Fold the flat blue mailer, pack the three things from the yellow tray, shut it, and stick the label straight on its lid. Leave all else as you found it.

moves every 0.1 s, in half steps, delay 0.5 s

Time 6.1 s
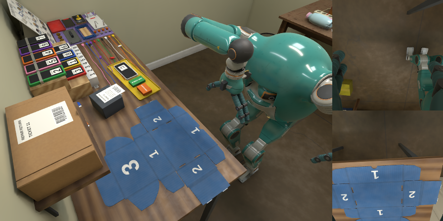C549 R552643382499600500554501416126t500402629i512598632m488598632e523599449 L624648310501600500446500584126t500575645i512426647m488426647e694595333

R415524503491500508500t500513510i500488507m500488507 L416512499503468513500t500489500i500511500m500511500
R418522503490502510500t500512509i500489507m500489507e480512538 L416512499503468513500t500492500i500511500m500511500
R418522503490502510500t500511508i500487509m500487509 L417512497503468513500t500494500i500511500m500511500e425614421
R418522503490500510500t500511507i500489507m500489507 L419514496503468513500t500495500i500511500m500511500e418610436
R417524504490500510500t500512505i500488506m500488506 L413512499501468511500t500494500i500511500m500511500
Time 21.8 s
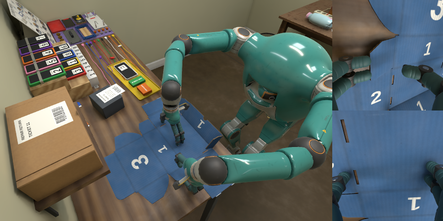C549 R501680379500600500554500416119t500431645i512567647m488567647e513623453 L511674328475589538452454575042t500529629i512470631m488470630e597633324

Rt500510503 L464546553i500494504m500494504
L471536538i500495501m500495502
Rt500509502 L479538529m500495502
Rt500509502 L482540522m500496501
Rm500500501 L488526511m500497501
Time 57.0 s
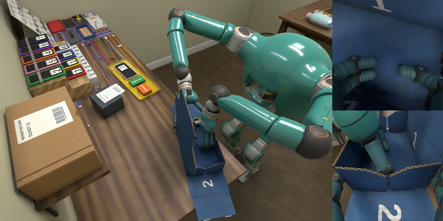C549 R523674384516546413402500482126t500425645i512576644m488575645e511614503 L528683365475595479460509591028t500522630i512479630m488476634e597622326

R469502500500482500500e495544493 L479498504497492503500m500500499
R469502500500484500500e494542485 L482500506497492503500
R470502502502484501500e494534479 L483500505499494502500
R472500500502484501500e495526478 L483498505499494502500
R474500500500486500500e495524475 L483498505499494502500
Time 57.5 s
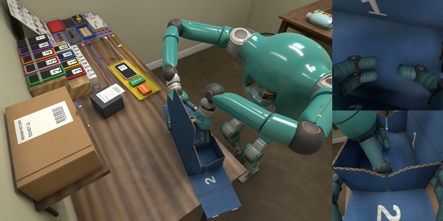C549 R516674385529545416406500467126t500424643i512574645m488574645e509629507 L523682366474594477455510589027t500522629i512479630m488479631e593622329

R477502499500488500500e496522479 L483500505499496502500
R482500500500488500500t500521506i500480506m500484504e496518479 L488500506499496502500
R486504501502492501500e497512482 L490498502
R492508501502496501500 L496500502499498502500
R497510500
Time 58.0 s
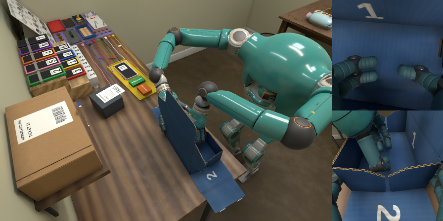C549 R508674385542545421412500453126t500423643i512574645m488574645e508639503 L518682367474593473449510585027t500522629i512479630m488479630e589622333

R500510500 L500502500
hold
hold
hold
hold
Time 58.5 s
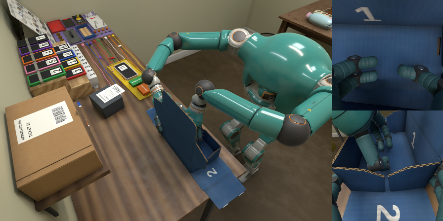C549 R505674386548545425416500446126t500423643i512574646m488573645e507643499 L516682368474592471446511584027t500522629i512479630m488479630e587622336

hold
L501498498
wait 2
Ri500480506m500486504
hold
L497482497499500507500
L494444492496502520500
L491414485495502532500
L491406482494502536500
L484410482492502532500
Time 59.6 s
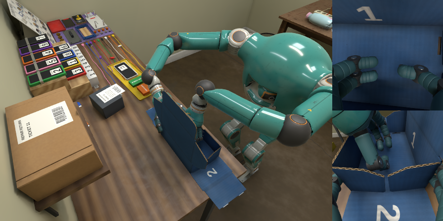C549 R505674386548545425416500446126t500423643i512573646m488573645e507644499 L516682368474592471446511584027t500522629i512479630m488479630e587622336

L472416480491500526500
L465428477489500520500
L461440476490500515500
L459458474493500512500
Rt500523507m500487504 L459480474e495492509
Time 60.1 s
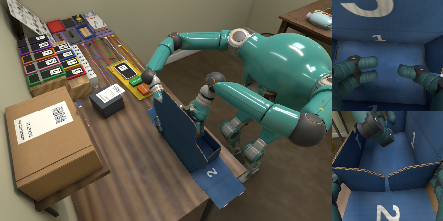C549 R505674386548545425416500446126t500423643i512574646m488573645e507644499 L514666365455584469446503584027t500522629i512479630m488479630e593616331

L457494473
L456498472
L463500475
L480502486i500499501
L511502496503500500500
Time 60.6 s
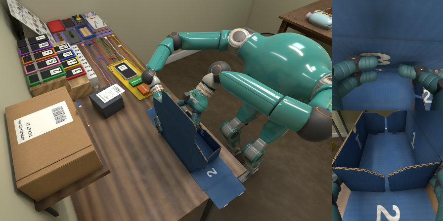C549 R505674386548545425416500446126t500423643i512574646m488573645e507644499 L505647359441571463446500584027t500522629i512479630m488479630e595610332

L552500496508502496500
L582502492513504493500i500498502
L593502488515504491500
L590504478517504488500
L584508457521504486500i500500499
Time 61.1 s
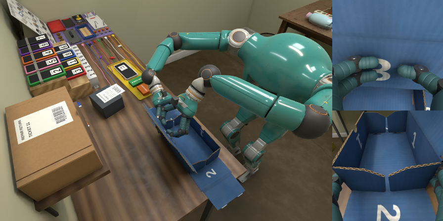C549 R504674386547545424415500447126t500423644i512574646m488574645e507644499 L496646353440571462446500584026t500522629i512480630m488479630e592610334

L577514437525506485500
L572516427527506486500e596512452
L570516423527506486500
L572516422528508484500
L569518422528508484500
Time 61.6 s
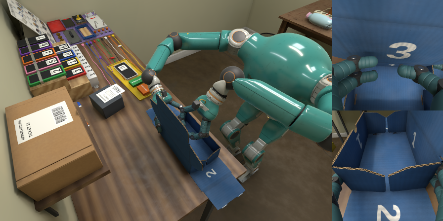C549 R504674386548545424415500447126t500423644i512574646m488574645e507644499 L515646351444578472448493585027t500522629i512478631m488479630e607610322

L566522422528506484500
L559530427528506484500
L547544433528506484500
L538556438525506485500
L531564446524508486500
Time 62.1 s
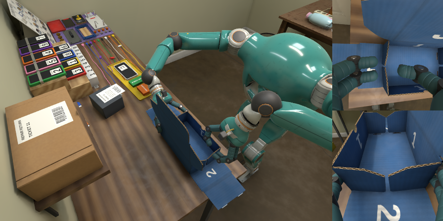C549 R504674386548545424415500447126t500423644i512574646m488574645e507644499 L536650333453588496452479585027t500522629i512479630m488479630e631614310

L525574456523506488500e494524495
L515590469523506488500
L507580482516504490500
L504546493
hold
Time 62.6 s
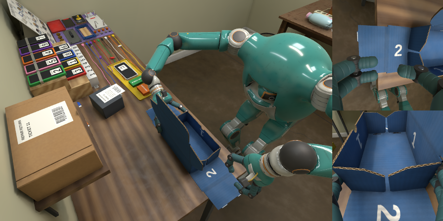C549 R504674386548545424416500447126t500423644i512574646m488574645e507644499 L551660315466592522452463580027t500522629i512479630m488479630e644620307

hold
L498498499500500500500
L498500499
hold
L496510502503500503500
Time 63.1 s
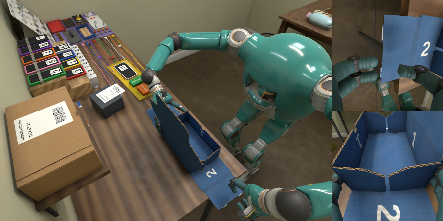C549 R504674386548545425416500446126t500423644i512574646m488574645e507644499 L556678308476589539452454575027t500522629i512479630m488479630e641628306

L489526501512502507500
L486538501518504510500
L488538506520502511500
L489526514518500512500
L485510521514500509500
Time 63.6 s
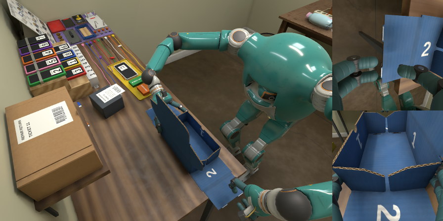C549 R504674386548545425416500446126t500423644i512574646m488574645e507644499 L556678308476589538452454575027t500522629i512479630m488479630e641628306

L485492524512500507500
L490468515518500512500
L496456505524500515500
L499458502524500515500
L499466502524500515500
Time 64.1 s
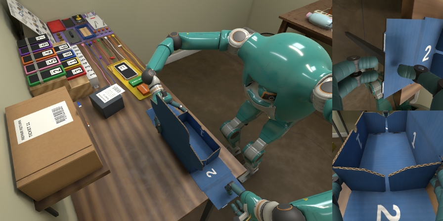C549 R504674386548545425416500446126t500423644i512574646m488574645e507644499 L553686310469580551458440568027t500522629i512479630m488479630e640634305

L497470503526500516500
L496472505527500517500i500501500e501512498
L495472509530500517500m500501500e498512499
L494474511529500516500
L491480514527500517500
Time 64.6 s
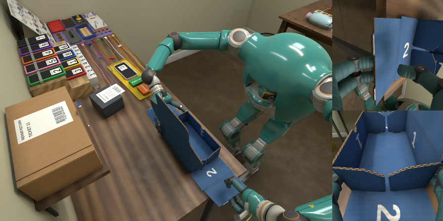C549 R504674386548545425416500446126t500423644i512574646m488574645e507644499 L550678313461566564465425556027t500522629i512478630m488478630e641636305

L490492515521500515500
L488510518512500507500
L489516517506500502500
hold
L494484508499496502500t500502501i500499501m500498501
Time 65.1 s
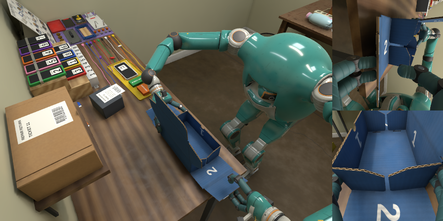C549 R504674386548545425416500446126t500423643i512574645m488574645e507644499 L549670315452541578478409535027t500523629i512478630m488478630e642640305

L488446518493486502500t500502500i500498501
L482422529490480502500t500504500i500495501m500495500
L478426536492484501500m500496500
L474442541494488501500t500503500i500497500m500496500
L471454546496488502500i500499499m500498499
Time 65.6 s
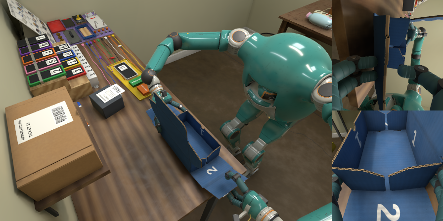C549 R504674386548545425416500446126t500423643i512575645m488574645e507644499 L547670319450529582485404525027t500523629i512478630m488479630e642645305

L470462550495486503500m500500499
L466472557495486503500
L465484559496488502500t500497499i500501499e490480500
L462502559496488502500t500494499i500504499m500504499
L472518544496488502500t500494498
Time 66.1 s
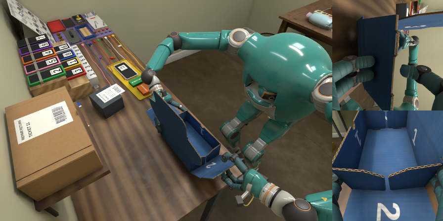C549 R504674386548545425416500446126t500423643i512574646m488574645e507644499 L541654327439534572482406529037t500526629i512474631m488472631e648635305

L491530514496492502500i500504499m500504499
L504530493499496502500t500497499
L504520493t500497499i500503499m500502500
Lt500497499i500503499m500501501
Lt500496499i500504499m500501501
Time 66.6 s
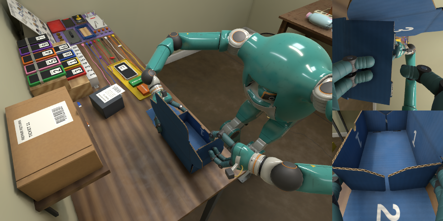C549 R504674386548545425416500446126t500423644i512574646m488574645e507644499 L532648342431535563481407531035t500525629i512475630m488472630e647630305

Lt500496499i500504499m500502501
L501506496500498500500t500496499i500504499m500503500
L506516487t500505503i500497502m500500503
L510524482499496502500m500498504
L508530484499496502500m500496505
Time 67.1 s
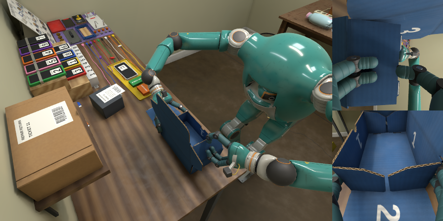C549 R505674386548545425416500446126t500423643i512574646m488574645e507644498 L532653343428535559481407532024t500520627i512479629m488478628e648632305

L505532491497494500500
L498534496491494498500m500497503
L493534502485494496500
L489534504484494495500m500496503
L489532507479494491500m500494504
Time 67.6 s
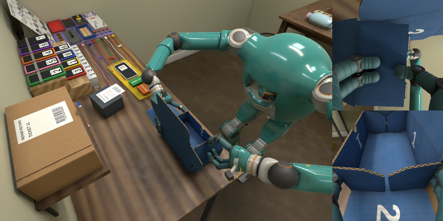C549 R505674386548545425416500446126t500423643i512574646m488574645e507644499 L533656341427536558480407532022t500520629i512481630m488481629e650632305

L488526508473494486500m500491505
L487520510467494483500m500490506
L486516511465494482500m500492504
R501510498500500500500 L487514507465494482500m500498501
L489514504464494484500t500501503m500503498
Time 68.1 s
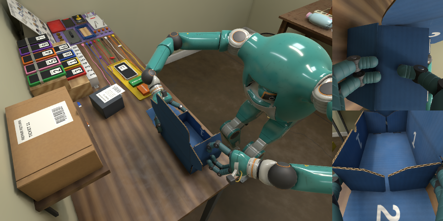C549 R504674386548546425416500446126t500423643i512574646m488574645e507644499 L533663338424542550477411539024t500522629i512479630m488484628e651632305

L487518503464494484500m500504497e461468510
L487520500463494485500t500502504m500504497
L486522499463492488500t500501504
L487526497463492488500
L485530496462494487500
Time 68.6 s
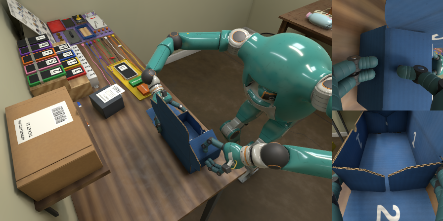C549 R504674386548545425415500447126t500423643i512574646m488574645e507644499 L531667339429563532464429560028t500521627i512479630m488474634e645622306

L485538493460494486500t500502505
L486548491461494484500
L488558490461494484500t500502504i500502500m500503500
L492562488467494483500t500497503i500506498m500507498e444502519
L497562485477496487500t500493503i500510496m500512495e460504514
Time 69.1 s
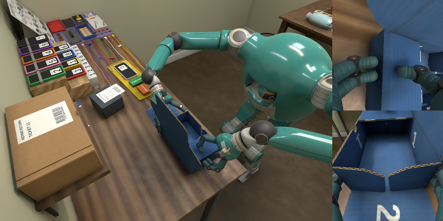C549 R504674386547545425415500447126t500423643i512574646m488574645e507644499 L529668339435576506454455577026t500522627i512479630m488478630e635615309

L501564483484496487500t500491504i500513494m500515494
R495504496500500500500 L495504496501500498500
hold
Lt500492502i500512494m500514493
Lt500494501i500506498m500515493
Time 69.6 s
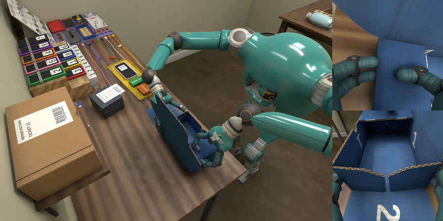C549 R505674386547545424415500447126t500423644i512575646m488574645e507644499 L526669339441578479450485585026t500520620i512479631m488477631e622612313

Lt500494501i500504500
Li500504500m500516493
Rt500514505i500486505m500491503
Rt500503501i500497501m500498500 L498508499503500497500t500502504i500496502m500511496
Rt500499500i500501500m500501500 L500506497505502497500t500509507i500488505m500503499
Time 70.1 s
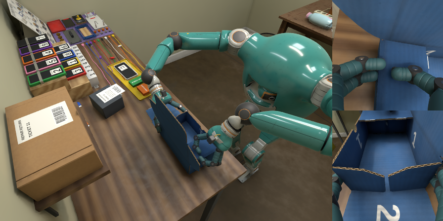C549 R504674386547545424415500447126t500423644i512574646m488574645e507644499 L525668338441578478449486585011t500513622i512490625m488480630e622611314

R501506498499500502500t500498500i500502499m500503500 L499502494505502497500t500512507i500484506m500499500
R501508498499500504500t500497499i500503499m500504500 L499500494504500495500t500514508m500497500
R500506497498498506500t500496498i500504498m500506498 L501500493504500495500t500515508i500493502m500496500
R500504497t500497498i500505497m500504498 L502502494508502496500t500513507m500498500
R498502499499500502500t500500499i500503498m500502499 L501506496517502501500t500511506i500499500
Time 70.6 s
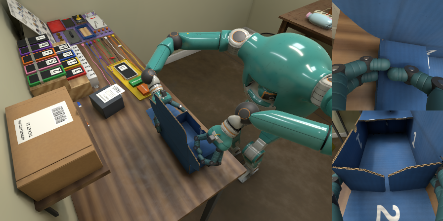C549 R504674386547545424415500447126t500422643i512575646m488574645e507644499 L525668338442578478449487585004t500509622i512495625m488481631e622611314

Rt500501501i500500499 L497510500525502505500
R500500500t500502501i500499501m500499500 L497510503529502508500
L499512502529502508500
Ri500499501 L499510502529504508500t500502502
L497510500529504508500t500500501
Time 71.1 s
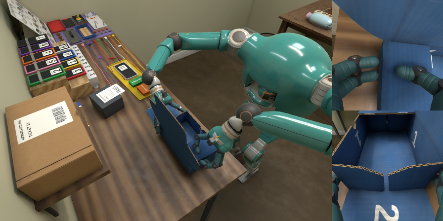C549 R504675386546546424416497447126t500417641i512580643m488581643e507644499 L526666337444581483451483585026t500522628i512479631m488479631e624611313

Ri500496502 L497510500531502510500t500498501e523518491
Rt500502501 L497510500526502509500t500497500e518510494
Rt500506503i500494503m500497502 L499508502515500504500t500496498i500501499e511506496
Rt500509504i500491504m500494502 L499506502t500493496i500503499m500504499e501506498
Rt500510504i500490504
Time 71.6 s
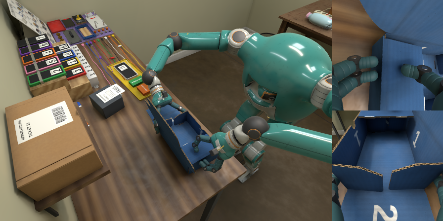C549 R504675386546546424415496447126t500418642i512583642m488580643e507644499 L526668338439579503454462580032t500528631i512479631m488479631e631616310

Rt500508504i500491504m500496502 L499506502500500500500
Rt500508504m500497502 Lm500505499
Rt500505502i500497502m500498501 Lt500497499
Rt500503501i500498501m500500501 Lt500498500m500504499
Ri500499501 L497506503495500496500t500499500m500501500
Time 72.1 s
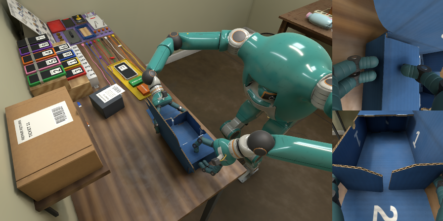C549 R504675386546546424415496447126t500419642i512582642m488578644e507644499 L525669338434572519459443571032t500527631i512480630m488476631e635618308

Rt500502501m500501500 L495506506489500494500t500501500i500499500m500499500
L495506509487498494500t500503500i500497500m500498500
Rt500502501 L495506509488498496500t500501501i500499500m500501500
L495506509488498496500t500502501i500498500m500499500
L494504508487500494500t500507502i500494500m500496500
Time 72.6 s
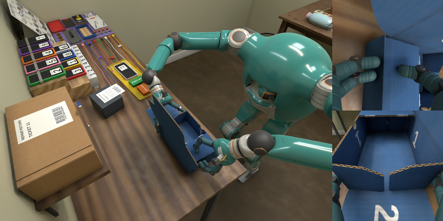C549 R504675386546546424415496447126t500420643i512579644m488576645e507644499 L525669338434572519459443571028t500524629i512482630m488477631e636618308

L492506509487500494500t500512504i500486501m500491502
L494508508487498494500t500513505i500485501m500491502
L496510505482498493500t500511504i500490501m500493502
Rm500500499 L497514503479498494500i500498500m500500499
L499520504478498492500
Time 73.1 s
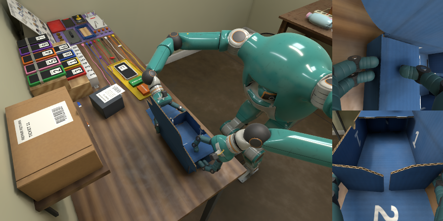C549 R504675386546546424415496447126t500419642i512581643m488578645e507644499 L525669339437577511456452576032t500525628i512479630m488474631e632616309

L499526504478498489500t500503503
L499532504476498488500t500502503m500502499
L495522503479498491500t500501503i500501500
L499506502488498496500t500499501m500501500
L500502500494500498500t500497501
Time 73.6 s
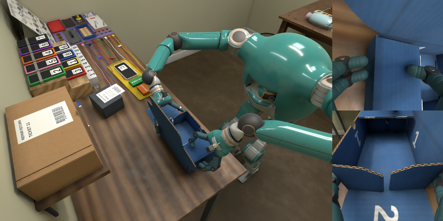C549 R504675386546546424415496447126t500419642i512582643m488578645e507644499 L524669340440580499454465582056t500538631i512465631m488464633e627614311

Lt500496500
Lt500496499
Lt500495499
Lt500495498m500502500
L500502497i500501500
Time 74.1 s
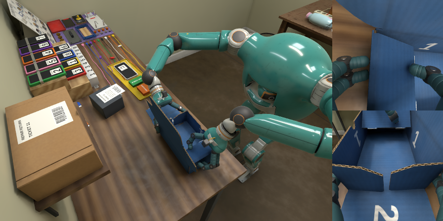C549 R504675386546546424415496447126t500419642i512582643m488578644e507644499 L523673341445582486451482585056t500540633i512467631m488467631e620613314

R501500498501500498500 L501506496497498500500t500494498i500503499m500504499
R503498497 L501510493496498502500m500504499
R503498497501500496500 L502510491495500503500i500503499e502494501
R503498497501500496500t500505502i500495502m500498501 L504508493493500502500t500497498m500504499e503496500
R501498498t500511505i500490504m500493503 L502508494493498502500t500497498e497504500
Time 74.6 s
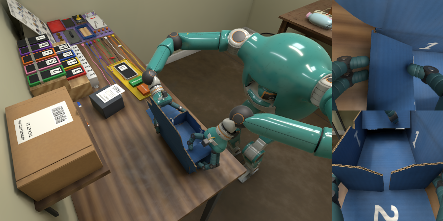C549 R504675386546546424415496447126t500419642i512582643m488578644e507644499 L524673341446583485451483586053t500537633i512467631m488467631e619613314

Rt500519507i500484506m500487505 L501510493494498501500i500502500e498506499
Rt500523508i500482507m500485506 L502510491494498501500e501500498
Ri500486505m500485505 L504508493493498502500t500498499
Rt500522507i500486505m500484505 L502508494493500499500t500497498i500501500
L501508493493500496500i500501500m500501500
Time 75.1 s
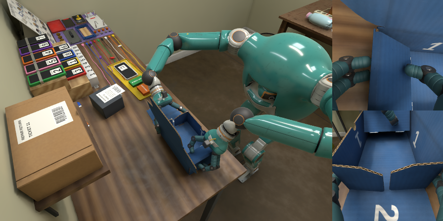C549 R504675385547545424415499447126t500419642i512581643m488578644e507644498 L524674339444581481451486586046t500533632i512470630m488469630e620612314

Rt500519506i500488505m500486505 L501506493490500497500t500495499i500503500m500503500
R499502502t500516505i500490504m500489504 L502504494490500497500
R499506502t500513504i500492503m500491503 L501504496491500498500
R499508502t500511504i500493503 L501504496491500498500t500496499i500502500m500502500
Rt500511504m500491503 L500502497487500503500i500502500m500502500
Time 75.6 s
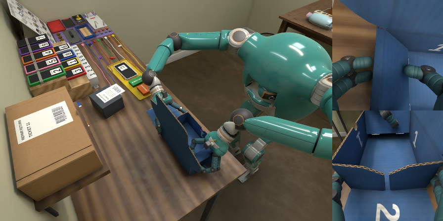C549 R505675385547545424415499447126t500423644i512576645m488575646e507644498 L525676338444579476450491586043t500532630i512472630m488472630e619613314

Rt500510504i500494502 L500500497487500507500
Ri500494502m500493503 L500500497485500509500t500497500i500502500m500502500
Rt500507503i500497501m500495502 L500500497485500509500t500497500
Rm500494502 L500500500489500507500t500496500i500502500m500502500
Rt500512504i500493503m500489504 Lt500495499i500503500m500503500
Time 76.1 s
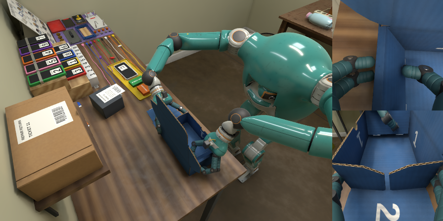C549 R505675385547545424415499447126t500423644i512577645m488575646e507644498 L525678336446578469449499586037t500528629i512475630m488475630e617613315

Rt500518506i500489505m500485505 Lt500495498i500503499
R500500500i500488505 Lt500494498i500504499m500503499
Rt500519506i500488505m500484505 Lt500494498i500504499m500504499
Ri500488504 Li500504499m500504499
Lt500495498i500505499m500504499
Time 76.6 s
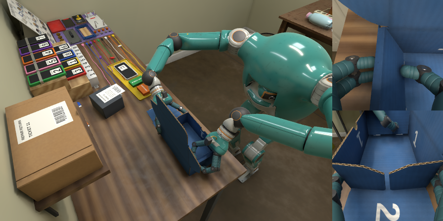C549 R505675385547545424415499447126t500422644i512577644m488576645e507644498 L525677336441570460449507586032t500526629i512477630m488477630e615614316

Lt500494498i500506498m500504499
Rt500517506i500491504m500486505 Lt500494498i500506498m500505499
Rt500514505i500493503m500489504 Lt500494498i500507498m500506498
Rt500512504i500495502m500490503 Lt500494498i500507498m500506498
Rt500510504i500495502m500491503 Lt500494498i500508498m500507498
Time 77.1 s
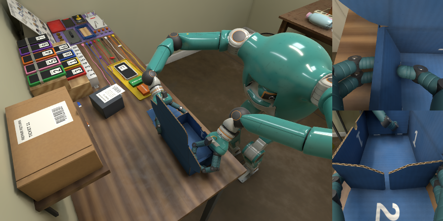C549 R505675385547545424415499447126t500423644i512577645m488575646e507644498 L525677336441570460449507586023t500521628i512480629m488481629e615614316

Rt500509504i500496502m500492503 Lt500494498i500508497m500507498
Lt500494498i500509497m500507498
Rt500511504i500495502m500490503 Lt500494498i500509497m500508497
Rt500512504 Lt500494498i500510497m500509497
Rt500511504 Lt500493497i500511496m500509496
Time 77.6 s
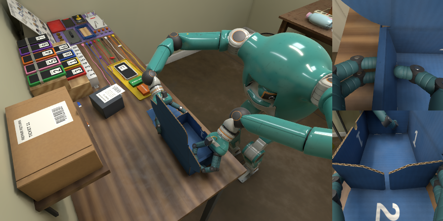C549 R504675385547545424415499447126t500422644i512577645m488575646e507644499 L525677335441570460449507586016t500516627i512483629m488484629e616614316

Rt500510504i500496502m500491504 Lt500492496i500511495m500510496
Rt500509503m500492503 Lt500492496i500511495m500510495
Ri500497501 Lt500492496i500511495m500510495
Rt500511504i500495502m500490504 L498500506499502502500
Rt500513505i500494502m500488504 L497504503495504503500t500495497i500509496m500508496
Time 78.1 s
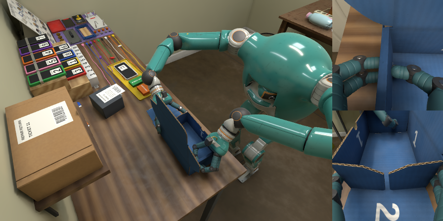C549 R504675385547545424415499447126t500422644i512577645m488575646e507644499 L525677335441570460449507586008t500512627i512487629m488487629e616614315

Rt500511505i500495502m500489504 L497508503493504505500t500497499i500507497m500506497
Rt500510504i500496502m500490504 L499514504496502505500t500498500i500506497m500505498
Rt500513504i500494502m500487504 L499516504500502503500t500499500i500504498m500503499
Rt500514505i500493503 L499518504504502501500i500501500m500501500
L499520504t500501500i500499500m500499500
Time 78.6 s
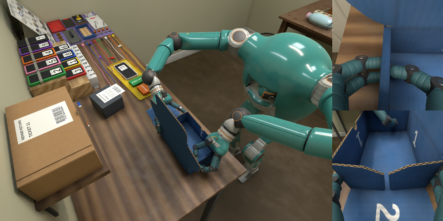C549 R504675385547545424415499447126t500422644i512577645m488575646e507644499 L525677335440569459449507586005t500510628i512488630m488489629e616614315

Rt500513505i500494503 L500522503503500500500t500502500i500498500m500498500
Rt500512504i500495502 L499524502
Rt500514505i500493503m500486505 L500528500
L500528500
Rt500512504i500494502m500487504 L498528499
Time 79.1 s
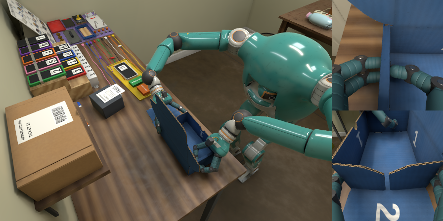C549 R504675386547545424415499447126t500422644i512577645m488575646e507644499 L525678335437567460451506587006t500511628i512487630m488488629e617616315

Rt500511504i500495502m500488504 Li500502499m500502499
Rt500509504i500496502m500489504
L500526497
Li500503499m500503499
Rt500512504i500494502m500487504
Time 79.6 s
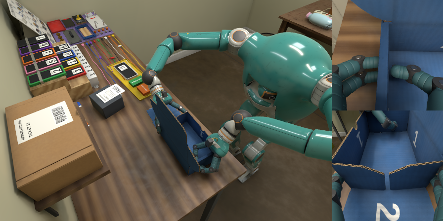C549 R504675386547545424415499447126t500423644i512577645m488575646e507644499 L525679336439569462451504587011t500513628i512484630m488485630e617616315

Ri500495502
Rt500511504 Li500503499m500503499
Rt500507503i500497501m500493503 L500524497
Rt500501501i500500501m500499501 L498518499i500503499m500504498
R499498502t500499499i500501499m500501499 L498514499
R489492522t500498499i500502499m500502499 L498512499i500503499
R480486543t500497498i500503498m500504498e506504531 Lt500497502i500501500m500500501
R477486554t500493496i500507496m500507496 L500514500495500506500i500499500m500498501
R479490545t500487490i500514490m500514490 Lt500497501
R489494522i500511492 Lt500500498i500503499m500502499
R496500505t500492494i500507494 Lt500497496i500506498m500505498
